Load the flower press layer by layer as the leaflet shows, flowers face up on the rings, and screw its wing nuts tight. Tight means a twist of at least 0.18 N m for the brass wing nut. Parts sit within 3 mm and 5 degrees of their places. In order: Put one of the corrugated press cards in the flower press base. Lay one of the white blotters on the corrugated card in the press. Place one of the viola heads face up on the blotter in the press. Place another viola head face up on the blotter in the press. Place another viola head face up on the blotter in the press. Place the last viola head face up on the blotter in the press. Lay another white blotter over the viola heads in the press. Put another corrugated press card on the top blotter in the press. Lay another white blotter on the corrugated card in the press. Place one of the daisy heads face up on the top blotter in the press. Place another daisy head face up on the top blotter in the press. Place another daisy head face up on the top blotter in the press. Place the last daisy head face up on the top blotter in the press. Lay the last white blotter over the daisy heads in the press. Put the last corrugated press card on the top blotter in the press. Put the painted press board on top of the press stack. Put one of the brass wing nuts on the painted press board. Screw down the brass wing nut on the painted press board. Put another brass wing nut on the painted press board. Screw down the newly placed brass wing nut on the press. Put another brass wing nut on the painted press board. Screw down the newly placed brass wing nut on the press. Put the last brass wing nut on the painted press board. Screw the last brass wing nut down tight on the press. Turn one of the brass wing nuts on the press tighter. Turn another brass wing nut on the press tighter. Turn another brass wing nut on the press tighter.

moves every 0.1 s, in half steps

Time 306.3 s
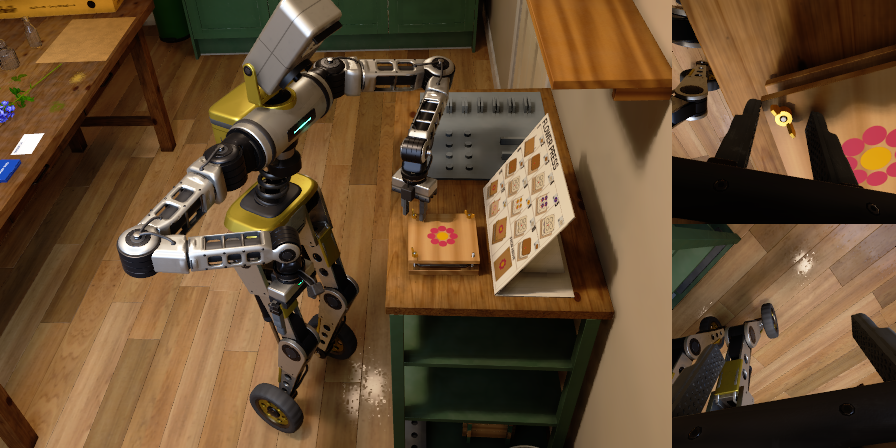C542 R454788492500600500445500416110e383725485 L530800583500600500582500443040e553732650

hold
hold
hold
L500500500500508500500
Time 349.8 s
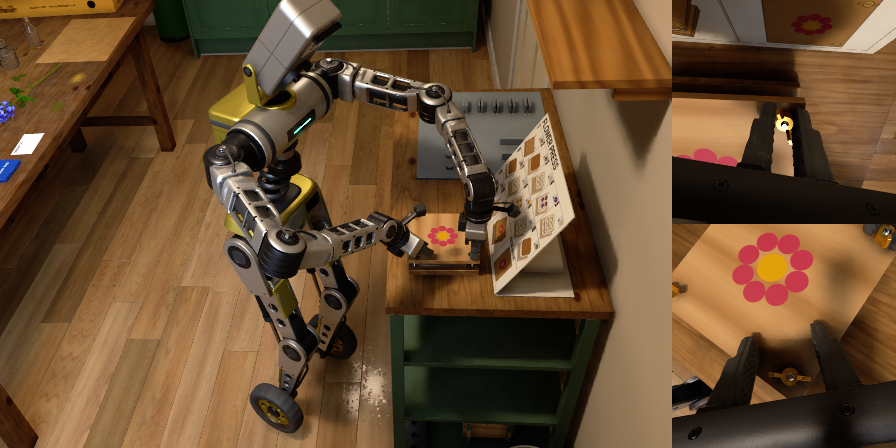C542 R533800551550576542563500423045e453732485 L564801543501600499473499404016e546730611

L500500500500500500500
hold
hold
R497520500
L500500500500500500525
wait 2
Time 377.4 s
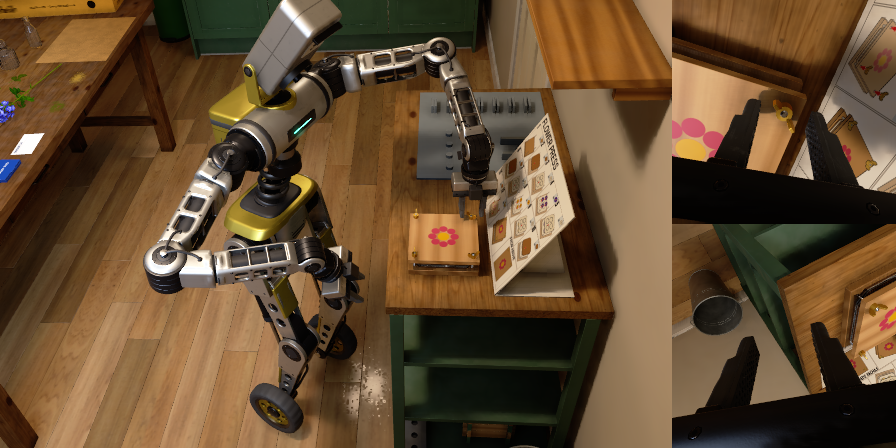C542 R491786506545584529510462592046e395733480 L568799578500600500600500496040e553715643

hold
L500504500
hold
hold
L500500500500500500460
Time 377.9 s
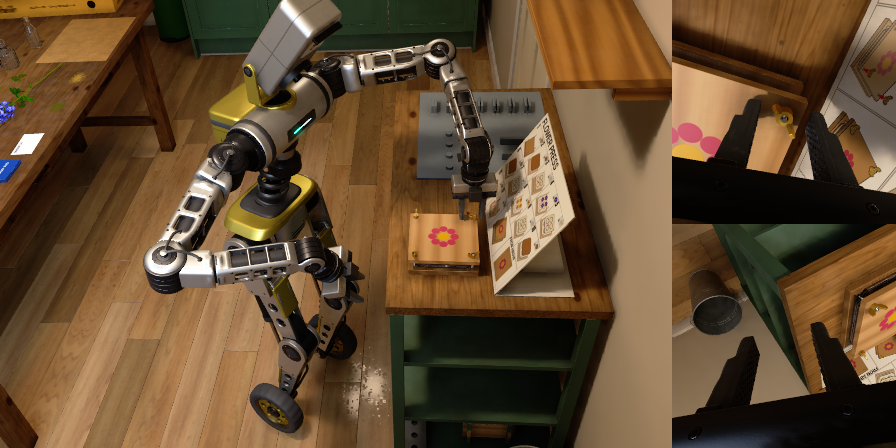C542 R491786506545584529510462592046e395733480 L568801578500600500600500496040e553716643

hold
hold
hold
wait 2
L500500500500544500500
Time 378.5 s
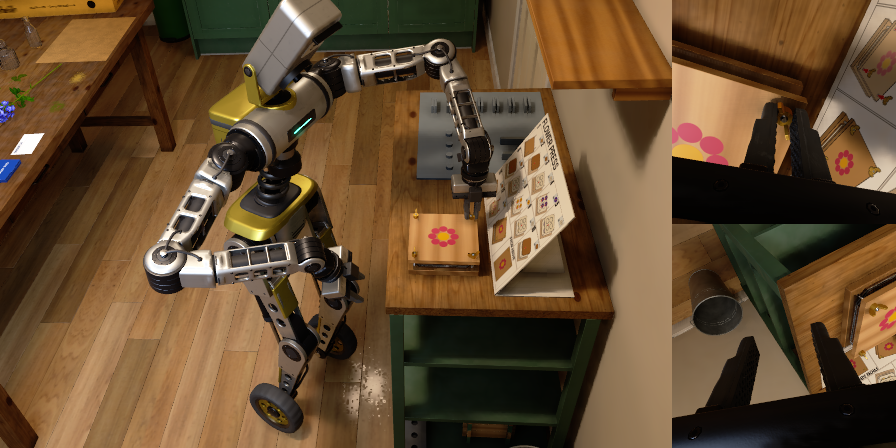C542 R491786506545584529510462592046e395733480 L568801579500600500600500496013e553716643

L500502500500590500500e501504496
L500504500500608500500
L500504500500608500500
L500506500500608500500
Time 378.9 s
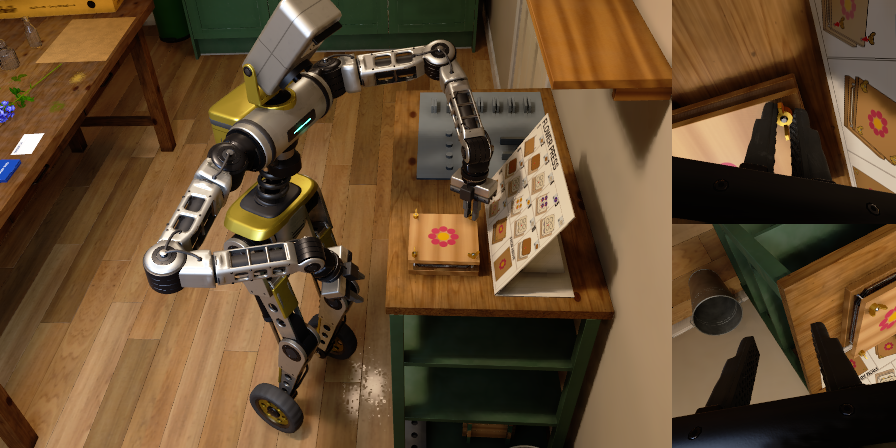C542 R491786506545584529510462592046e395733480 L568801579500600500572500431013e553717643

L500508500500608500500e501506496
L500508500500610500500e501506496
L500510500501610498500e501508496
L500510500500610500500e501512498
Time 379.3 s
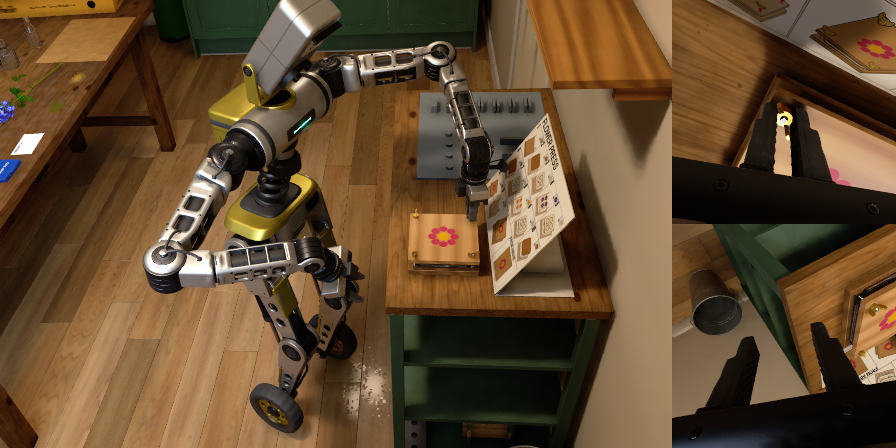C542 R491786506545584529510462592046e395732480 L568801579500600500501500400013e553718644

L500510500500606500500e501512498
L500510500500580500500e501508496
L500510500500554500500
L501510498500542500500
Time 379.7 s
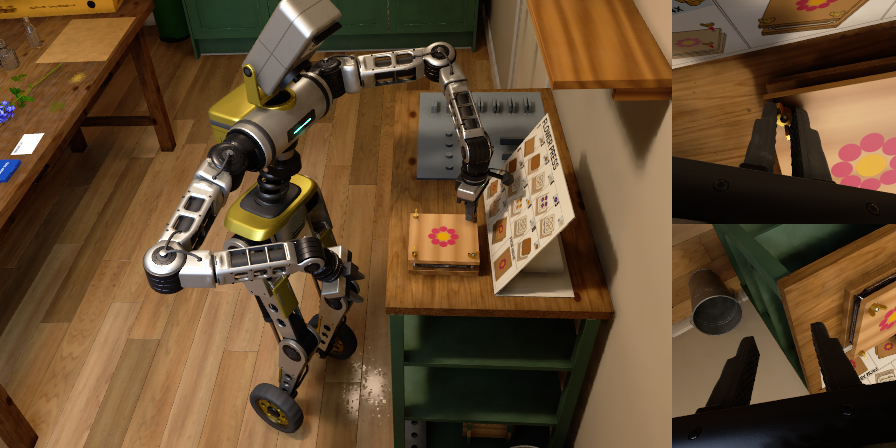C542 R491786506545584529510462592046e395733480 L568801579500600500445500417013e553719644

L501510498500540500500
L501510498500538500500
L500510500500536500500
L500510500500524500500
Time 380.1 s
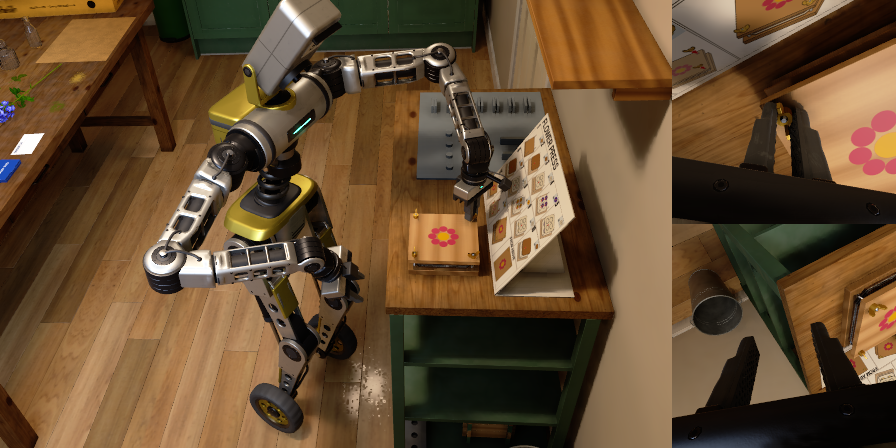C542 R491786506545584529510462592046e395733480 L568801579500600500427500432013e554720644

hold
hold
L501510498500522500500
L501510498500538500500
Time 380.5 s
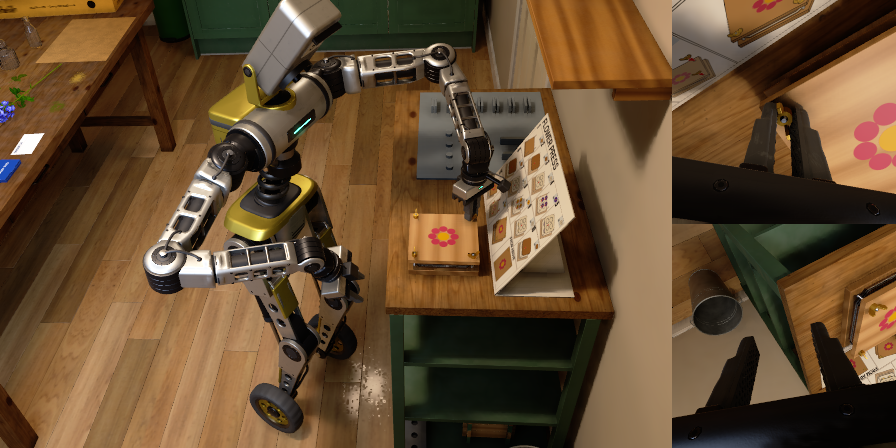C542 R491786506545584529510462592046e395733480 L568801579500600500422500438013e554720644

L501510498500530500500
hold
hold
L500506500500496500500e500494497
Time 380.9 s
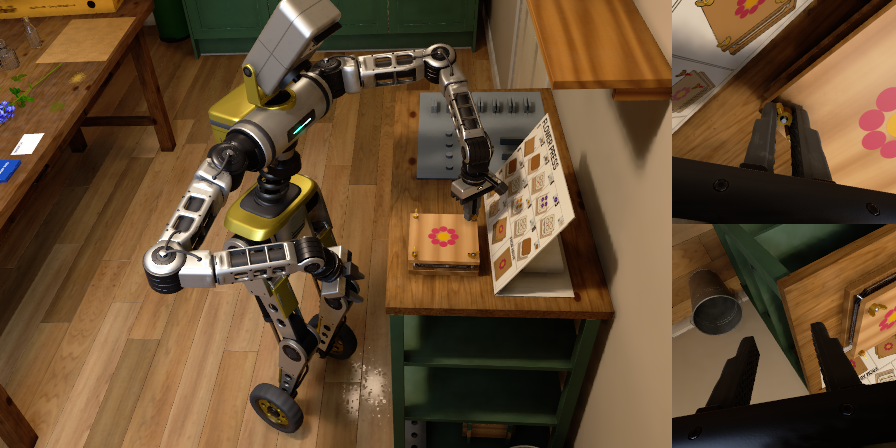C542 R491786506545584529510462592046e395733480 L568801579500600500413500451013e554720644

L500502500500490500500
L501500498
hold
hold
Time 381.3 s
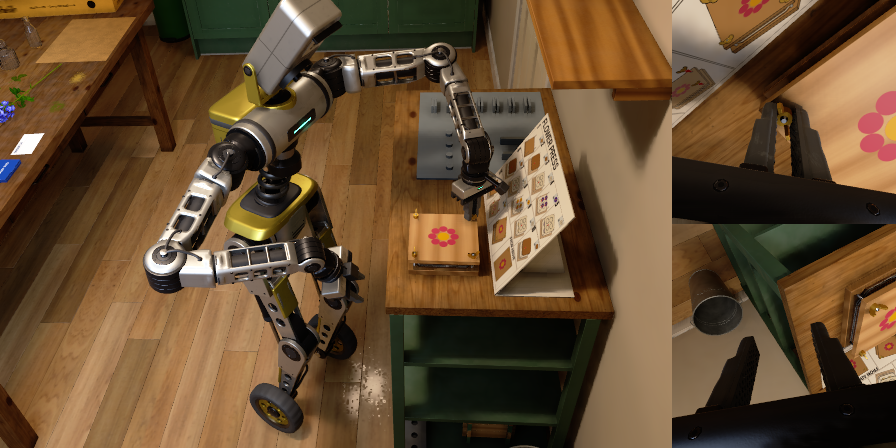C542 R491786506545584529510462592046e395732480 L568801579500600500415500447013e554719644

L501500498500498500527
hold
hold
hold
hold
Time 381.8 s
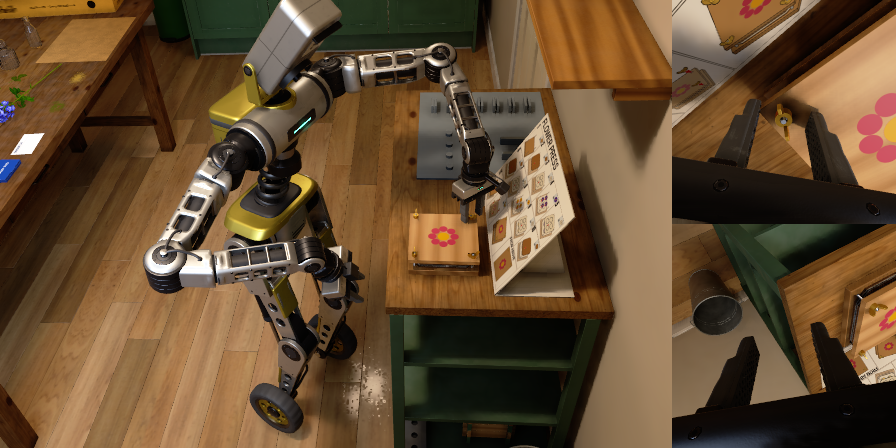C542 R491786506545584529510462592046e395732480 L568801578500600500415500447040e554719644

hold
hold
R514502517495492496500
R531504534492482491500
R542506546490476487500
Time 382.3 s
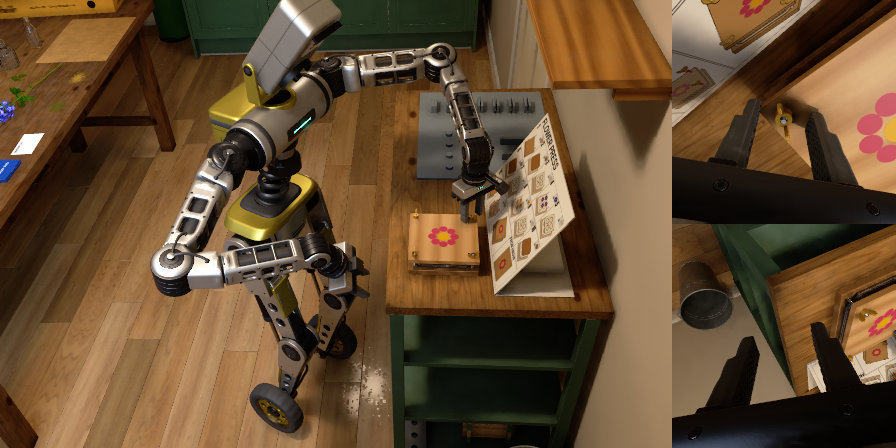C542 R495787511546583530501466594046e398734479 L568801578500600500415500447040e554719644

R547508553489472485500
R549508557486470486500
R550508558486470486500
R551506557487470484500
